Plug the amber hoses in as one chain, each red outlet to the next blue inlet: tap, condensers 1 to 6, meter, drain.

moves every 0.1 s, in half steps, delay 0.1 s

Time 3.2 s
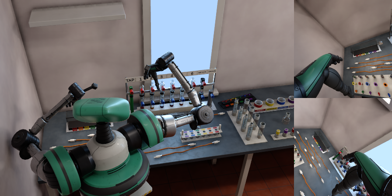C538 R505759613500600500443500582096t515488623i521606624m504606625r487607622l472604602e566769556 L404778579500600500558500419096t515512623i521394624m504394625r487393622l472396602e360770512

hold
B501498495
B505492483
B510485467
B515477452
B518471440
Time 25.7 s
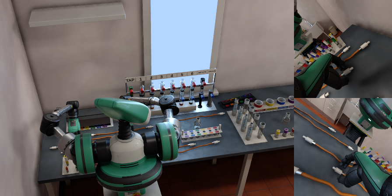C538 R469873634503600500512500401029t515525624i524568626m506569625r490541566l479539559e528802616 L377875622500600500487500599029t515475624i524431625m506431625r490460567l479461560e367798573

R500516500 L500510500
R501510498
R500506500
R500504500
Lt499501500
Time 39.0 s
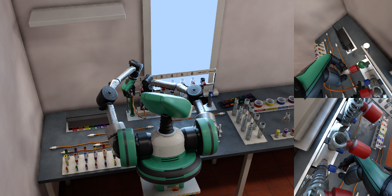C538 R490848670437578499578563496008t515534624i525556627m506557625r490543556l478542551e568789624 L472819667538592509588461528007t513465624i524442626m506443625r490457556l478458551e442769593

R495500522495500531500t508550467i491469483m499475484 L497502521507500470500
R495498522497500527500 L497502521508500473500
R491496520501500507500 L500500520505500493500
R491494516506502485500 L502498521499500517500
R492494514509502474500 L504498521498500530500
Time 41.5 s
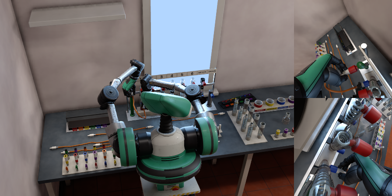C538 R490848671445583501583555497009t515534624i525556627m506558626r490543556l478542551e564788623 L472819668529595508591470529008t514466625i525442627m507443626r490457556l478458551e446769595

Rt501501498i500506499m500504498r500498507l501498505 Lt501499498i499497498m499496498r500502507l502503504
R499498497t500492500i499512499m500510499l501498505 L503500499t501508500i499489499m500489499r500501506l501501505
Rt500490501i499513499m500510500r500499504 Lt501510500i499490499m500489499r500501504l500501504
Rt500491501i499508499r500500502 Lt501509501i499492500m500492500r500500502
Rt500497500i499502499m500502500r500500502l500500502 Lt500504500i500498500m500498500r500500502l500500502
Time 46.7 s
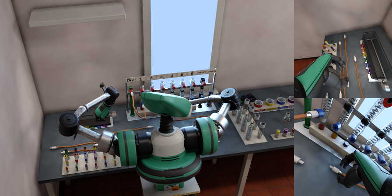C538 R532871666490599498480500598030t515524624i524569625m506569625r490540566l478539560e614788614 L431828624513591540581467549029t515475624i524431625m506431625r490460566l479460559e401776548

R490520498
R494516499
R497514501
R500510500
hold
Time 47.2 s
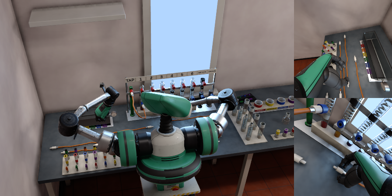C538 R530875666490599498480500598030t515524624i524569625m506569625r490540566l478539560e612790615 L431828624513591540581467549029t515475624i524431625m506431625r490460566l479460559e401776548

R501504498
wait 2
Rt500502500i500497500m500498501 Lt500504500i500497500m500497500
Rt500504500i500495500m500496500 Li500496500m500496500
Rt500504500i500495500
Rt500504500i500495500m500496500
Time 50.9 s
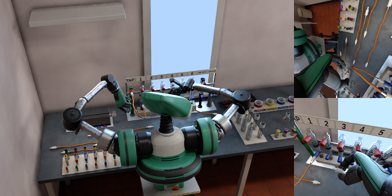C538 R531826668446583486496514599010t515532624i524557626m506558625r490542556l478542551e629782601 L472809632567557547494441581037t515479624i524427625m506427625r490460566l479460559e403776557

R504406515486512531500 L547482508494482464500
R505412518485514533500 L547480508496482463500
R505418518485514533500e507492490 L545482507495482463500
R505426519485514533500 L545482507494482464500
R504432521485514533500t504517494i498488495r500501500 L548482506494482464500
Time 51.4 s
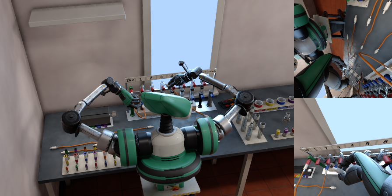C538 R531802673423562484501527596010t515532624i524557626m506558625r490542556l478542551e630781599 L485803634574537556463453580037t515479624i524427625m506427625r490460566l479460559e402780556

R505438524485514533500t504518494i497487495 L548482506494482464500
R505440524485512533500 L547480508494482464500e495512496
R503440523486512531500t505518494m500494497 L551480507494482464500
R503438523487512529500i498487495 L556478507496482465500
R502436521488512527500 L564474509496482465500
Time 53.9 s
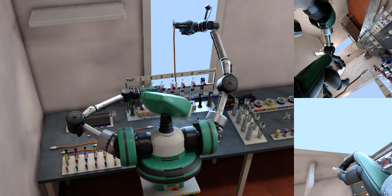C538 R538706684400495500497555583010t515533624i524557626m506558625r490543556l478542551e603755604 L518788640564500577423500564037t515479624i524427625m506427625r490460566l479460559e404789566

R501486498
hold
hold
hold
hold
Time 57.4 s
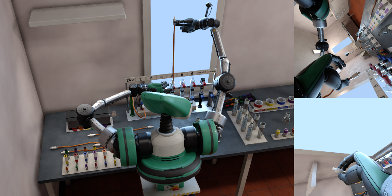C538 R538704684400495500498555583009t515532625i525556626m507558625r490543556l478542551e601754604 L529792658564504577423503564037t515479624i524427625m506427625r490460566l479460559e418789584

L523504532
L519502526
Rt507521492i495484493m499494497 L517502521500500500500
L511500514
L507498510
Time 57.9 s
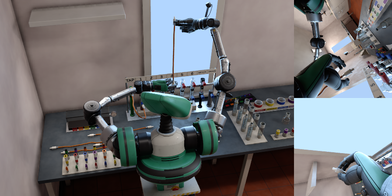C538 R538703683400495500498555583009t515532624i525556626m506558625r490543556l478542551e601754604 L535794666564504577423504564037t515479624i524427625m506427625r490460566l479460559e424790590

L505498504
hold
hold
hold
L503500499503500497500t500498500i500502500m500501500
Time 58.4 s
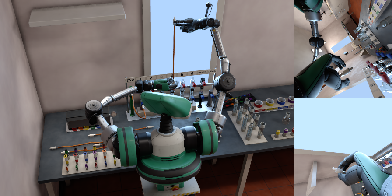C538 R538703683400495500498555583009t515532624i525556626m506557625r490543556l478542551e601754604 L536794667564504577423504564037t515479624i524427625m506427625r490460566l479460559e425790590

L507500499504500495500t500495500i500505500m500504500
L507500499504500495500i500505500
L505500498t500496500i500505500m500504500
Lt500497500i500505500m500504500
Lt500497500i500505500m500504500
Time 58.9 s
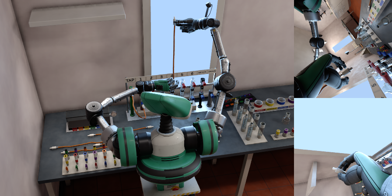C538 R538704684400495500498555583009t515532624i525556626m506557625r490543556l478542551e601754604 L537794667564500577423505564026t515474624i524433625m506432625r490460566l479460559e425793591

Lt500497500i500505500m500504500
Lt500496500i500505500m500504500
Li500505500m500504500
Lt499496500i500505500m500504500
Lt499496500i500506500m500504500
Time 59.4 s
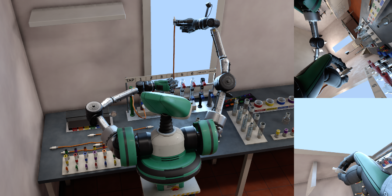C538 R538704684400495500498555583009t515532624i525556626m506557625r490543556l478542551e601754604 L537794667564500577423505564015t515469624i524441626m506438625r490460566l479460559e425793591

Lt500501500i499500499m500504500
Li499500499m500505500
Lm500505500
Lm500505500
Lt500494498i500502499m500501499
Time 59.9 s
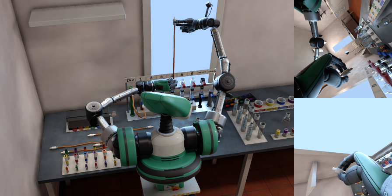C538 R538703683400495500498555583009t515532624i525556626m506557625r490543556l478542551e601754604 L537794667564500577423505564013t515471625i524442625m506445626r490460566l479460559e425793591

Lt501488497i499504499m500502498r500499498l500500498
R503502499499502502500 L496500498501500503500t501487497i499504499m499503498r500500497
R508506497497506503500 L488502497504504506500t501487497i499505498m499505497r500500497l501500497
R517514497493510506500 L473506492506508516500t501487496i499507497m499507496r500500497
R525524493490514509500 L455510489508510526500t501487496i499508497r500500497l500500498
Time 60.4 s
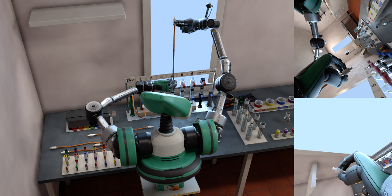C538 R539704683400494503499556583009t515532624i525556626m506557625r490543556l478542551e606755603 L535794667565501576424501565009t515467624i523442625m506444625r490460563l479460556e424790589

R528532491486518511500e569520472 L444512484510512531500r500500497l500500498
R532534488486520511500 L439514484511516535500t501485495r500500497l500500498
R532538488484520511500 L439512484510516537500t501483494i498509497m500508496r500499497l500499498
R531540490483520510500 L438510486510514537500t501481494l500499498
R528542491481520509500 L441506485510514537500t501481493i498510496m500509496r499499498l500499498
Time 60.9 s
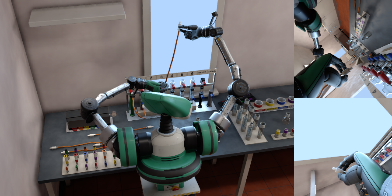C538 R547713682403485521506566575009t516532624i525556626m506557625r490543556l478542551e622761595 L521798662572514568436473572009t515467624i523442625m506444624r491459558l479460553e419778582

R526544490480518506500 L441502485510514537500e500452476
R527546488481516505500e532526486 L444500484510514537500r500499499l500499499
R526548490479516504500e526526490 L446500485510514537500
R526550492477516503500e523528493 L447498486509512539500
R522552490477514503500e521526492 L449494486510512537500r499499499
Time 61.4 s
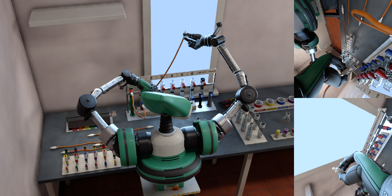C538 R554726680409485539512579560009t515532624i525556626m506557625r490543556l478542551e631768591 L506799658572532562459448575008t515467624i523443625m507445625r490458557l478458551e419768576

R518554488476512500500 L452490485512512538500t501483494i499509497m499508496
R515560487475510498500 L456488485512512538500t500487496i499507498m499506497r500499499
R513562486475510498500 L459484484512512536500
R513564486473510497500 L461484485512512536500
R510566487474508495500 L463482486512512536500
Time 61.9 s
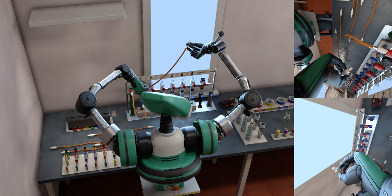C538 R559742677414494551517590539009t515532624i525556626m506557625r490543556l478542551e635773588 L493797654565548559487431571009t515468624i524442625m506445625r490457556l478458551e421760571

R504568486473504492500 L467480485512512536500
R499572487471502492500 L471478487513514534500e506482487
R498574486471502492500 L473478488514514532500e502488490
R493576486472500490500 L475478487514516532500e502490490
R489578484471498487500 L480478487514516532500e501494492
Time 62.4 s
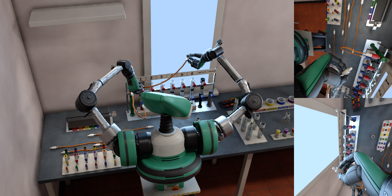C538 R559761674416513553524596515009t516532624i525556626m506557625r490543556l478542551e636775588 L485793651556559559518423561009t515468624i524443625m506445625r490457556l478458551e422755568

R483578484472494485500t507520493m500495498 L483476488515518531500e503492493
R477582483472492485500 L487476490513520530500e506488492
R469584482472490483500e486492518 L492478488513522530500e503494497
R463584479476486481500e480490522 L499480488513522530500e504498502
R457586479477482479500e474490528 L502484490510524526500e507492499
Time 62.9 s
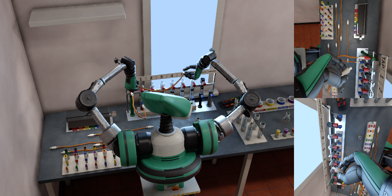C538 R553784669417536542537593493009t517532624i525556626m506557625r490543556l478542551e633774592 L481787648548566557549425545008t515468624i524443625m506445625r490457556l478458551e423753567

R449588477479480478500e468490534 L508486492508526526500
R441584476484478476500t505520493m500496498 L514490493504528526500
R433582473490474474500 L519498491502528525500t501492497m500503499
R428576470496474474500 L523504493498528523500t502491497i499504499m500504499
R422570470502472475500 L527512494492528523500t502490496i499505498m499505498
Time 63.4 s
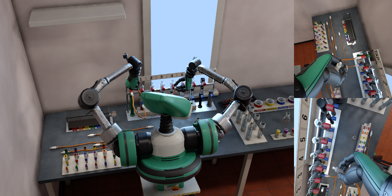C538 R538808663421559519558581490010t517532624i525556626m507557625r490543556l478542551e622772602 L484786645545574550574438526000t515457621i523448623m506449623r490457556l478458551e428750568

R420560469509472475500e438480536 L530522496488526523500t502489496i499506498m499506498
R420550469517474477500e437474529 L532532497484522521500t502488496i499506498
R423544471520478480500e437476525 L531540498482518521500i499506498
R450528480514486489500 L521530498485510513500t501491497r499499499l500499499
R482510492t504520493 L509514500493504506500t500499500i500502500m500501500r499499498l500499498
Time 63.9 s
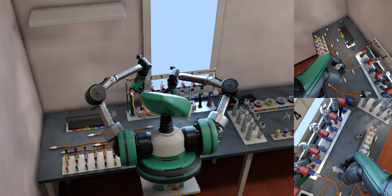C538 R518823654432573509573567513010t517532624i525556626m507557625r490543556l478542551e607767610 L492794644538587531589456516000t516456622i523448624m505450623r490457556l478458551e437749575

Lt500505501i500499501m501499501r500499499l500500499
Lt500504501r500501502l501501502
Lt500501501i500501500r500501504l501502503
Lt500496499i500503499m500502499r500502504l501502504
Lt501488496i499507497m499506497l501501502
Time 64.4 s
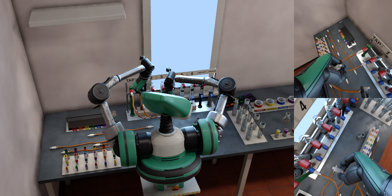C538 R517823654432573510573567514009t516532624i525556626m507557625r490543556l478542551e607767610 L492794644537588530589457516000t516460623i523448625m506449624r490458557l478459552e437749575

Lt501483493i498509496m499508496r500499500l500499500
Lt500492497i499504498m499504498r500499497l500499498
Lt500501500i499500500m500500501
R499498497 L500498496t499504501i500498501m500498501r500500499
R499494497 L500494491t499510502i501491502m501490502r500502502l501501502
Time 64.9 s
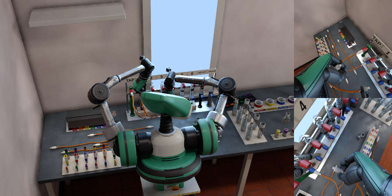C538 R517823654432573510573567514009t516532624i525556626m507557625r490543556l478542551e607767610 L492794644537588530589457516000t516458623i523448625m506451624r490458556l478459552e437749575

R500488496 L498488479t499517502i501483501m501481501r500502507l500500504
R502482496 L497480466t499518501i500482500m500480500r500501505l500501505
R502474495504498502500 L498478455498500499500t500512500r500500503l500501503
R502466495505498504500 L499478454495496496500m500494500r500500502l500500502
R503460493506496507500 L500486461493492490500r500500502l500500502
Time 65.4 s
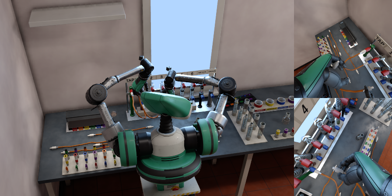C538 R518819653432572510573567515009t516532624i525556626m507557625r490543556l478542551e608766609 L491791636537588529589457516035t514478624i524428626m506428625r490460562l478460557e434748571

R505456493506496507500 L500496470488490482500r500500502
R504448495509494510500 L501506478486486476500r500500502
R506442496510494511500t503520493m499497499 L502512486483482473500r500500502
R509436495514494513500e528492475 L503516488482482472500l501501501
R510428493515492515500e529492474 L505516489482482472500e477520498
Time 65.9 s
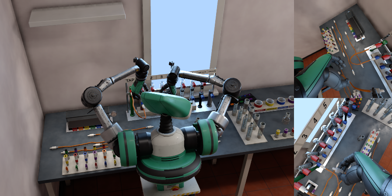C538 R519805652425565513566571523009t515533624i525556626m506558625r490543556l478542551e614764604 L492791629550583525576444533037t515479624i524427626m507427625r490460566l478460559e428752570

R510420493516490518500e533498475 L505516489482482470500e475520498
R509414495518490519500t506519494m500495498e533502475 L503516488482482470500
R511410496521488522500e534504473 L503518488482482470500
R510410498523488523500 L503518488481482470500
R512408499524486526500 L503516488481480470500
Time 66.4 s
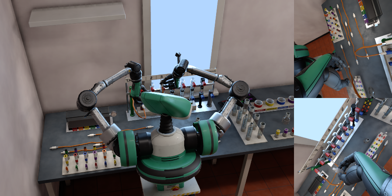C538 R521783651414549515550576542009t514533624i525556626m506558625r490543556l478542551e623765597 L494795626567571522553434553037t515479624i524427626m507427625r490460566l479461560e420758569

R511410500524486526500 L503516488482480472500
R511410500524486526500 L503516488482482472500
R511410500524488526500 L505516489482482470500
R510414502524488526500t507520494e518508484 L503518488482482470500
R510420502523488523500 L503516488482482470500
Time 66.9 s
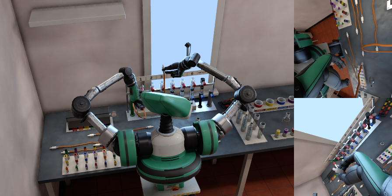C538 R523758651404525512527573563009t514532624i525556626m506558625r490543556l478542551e629768593 L495799624580555524524435572037t515479624i524427626m507427625r490460566l479461560e412767566

R510426502521488522500 L503516488482480470500
R508432501520490520500 L505516489482480470500
R506440501518492519500 L506516487481482470500e474532475
R506446501515492515500 L506516487481482470500
R506452501513492515500 L506516487482482470500
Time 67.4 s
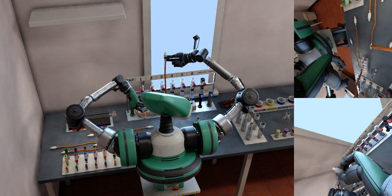C538 R526739651400506506509563577009t515532625i525556626m506558625r490543556l478542551e631770592 L496802621588537530494446584037t515479624i524427626m507427625r490460566l479461560e405776560

R504460502510494511500t508520493 L504516486482482470500
R502466501509496510500 L504516486482482470500
R500472500508496508500 L506516487482482470500
R502480501506496507500 L506516485482482470500
R503486499505498504500 L508516486482480470500
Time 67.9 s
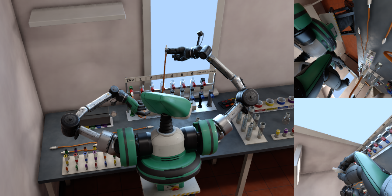C538 R526730651400497501499556583009t515532625i525556626m506557625r490543556l478542551e631770593 L498806619589519541467465588037t515479624i524427626m507427625r490460566l479461560e399787553

R503492499503500503500 L509518484482480470500
L508520482482482470500
L508520482483484473500
L510520483484484476500
L509516484489488480500
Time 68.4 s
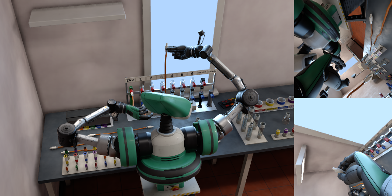C538 R527728651400495501498555584009t516532625i525556626m506557625r490543556l478542551e631771592 L500811615584505554447490584037t515479624i524427626m507427625r490460566l479461560e396795545

L506512487493492486500
L503506493495496491500
L501502498497498497500
L500500500
hold
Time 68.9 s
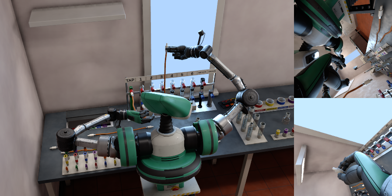C538 R527728651400495501498555584009t516532625i525556626m506557625r490543556l478542551e631771592 L500813613581500558442500581037t515479624i524427626m507427625r490460566l479461560e396797542

hold
hold
hold
hold
hold
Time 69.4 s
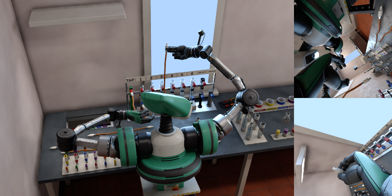C538 R527728651400495501498555584009t516532625i525556626m506557625r490543556l478542551e631771592 L500813613581500558442500581037t515479624i524427626m507427625r490460566l479461560e396797542

hold
hold
hold
hold
hold
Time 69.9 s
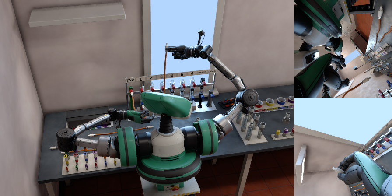C538 R527728651400495501498555584009t516532625i525556626m506557625r490543556l478542551e631771592 L501813613581500558442500581037t515479624i524427626m507427625r490460566l479461560e396797542

hold
L502500501
L508502508
L516504518497500501500
L527508534497500503500
L538510547496500505500e519482572
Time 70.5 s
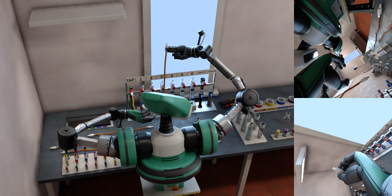C538 R527728651400495501498555584009t516532625i525556626m506557625r490543556l478542551e631771592 L504814617581502558442501581037t515479624i524427626m507427625r490460566l479461560e397796548

L546512555493500506500
L547514558493500506500
L544514554494500504500
L540510548497498503500
L534506537
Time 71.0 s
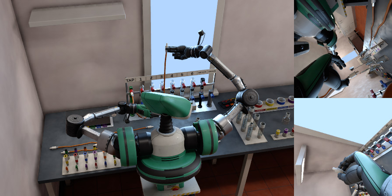C538 R527728651400495501498555584009t516532625i525556626m506557625r490543556l478542551e631771592 L516818631581508558442502582037t515479624i524427626m507427625r490460566l479461560e405794568

L530504526499500502500
L526504520
L522502514
L516502509
L510500507
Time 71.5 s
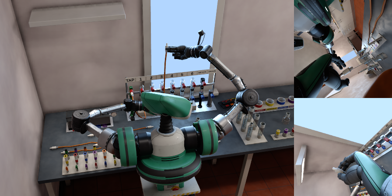C538 R527728651400495501498555584009t516532625i525556626m506557625r490543556l478542551e631771592 L522819637581509557442502582037t515479624i524427626m507427625r490460566l479461560e409794575

L505500504
hold
hold
hold
L499500497501500498500
L496500494502498496500
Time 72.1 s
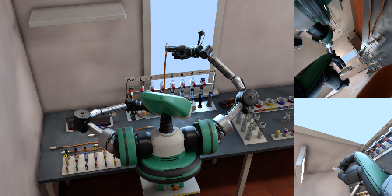C538 R527728651400495501498555584009t516532625i525556626m506557625r490543556l478542551e631771592 L523819637581508557442502582037t515479624i524427626m507427625r490460566l479461560e410795576

L493502490501498492500
L493502490502500490500
L492502492501500492500
L495500496502500495500
L497500497e497498497
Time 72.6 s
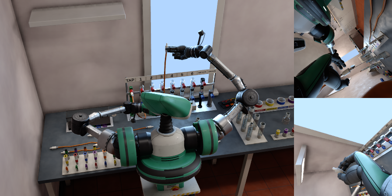C538 R527728651400495501498555584009t516532625i525556626m506557625r490543556l478542551e631771592 L521819635581502558442505581037t515479624i524427626m507427625r490460566l479461560e408798573

hold
L501498498
hold
Lt500497500i500503500m500503500
Lt500495500i500505500m500505500
Lt500495500i500505500m500505500
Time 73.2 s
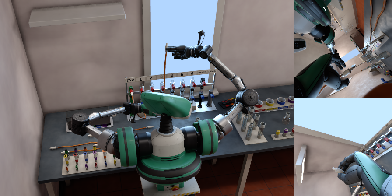C538 R527728651400495501498555584009t516532625i525556626m506557625r490543556l478542551e631771593 L521819635581502558442505581031t515477624i524430626m507430625r490460566l479461560e408798573

L500500500t500496500i500506500m500505500
Lt500496500i500506500m500505500
Lt500496500i500506500m500505500
Lt500496500i500506500m500505500
Lt500496500i500506500m500505500
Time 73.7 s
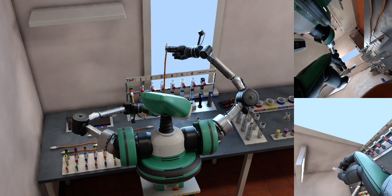C538 R527728651400495501498555584009t516532625i525556626m506557625r490543556l478542551e631771593 L521819635581502558442505581017t515470624i524439626m506438625r490460566l479461560e408798573

Lt500496500i500506500m500505500
Lt501500500i500501500m500505500
Lm500505500
Lt500497499i499504499m500501499
Lt500488497i499508498m499503498r500500499l500500499
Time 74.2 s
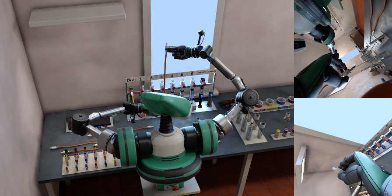C538 R527728651400495501498555584009t516532625i525556626m506557625r490543556l478542551e631771593 L521819635581502558442505581013t515471625i524442626m507444626r490460566l479461560e408798573

Lt501480494i498510496m499506496r500500497l500500497
R508504497497502501500 L493502497500502504500t503476491i498512495m499509495l501500497
R516512494494506504500 L486504492504506511500t503477492r500500497
R529520489490512509500 L475506487508508521500t503481494i498510497m500507497r500500497l501499498
R540528485486518511500 L464508482509512528500t502484495i497509497m500506497r500500497l500500498
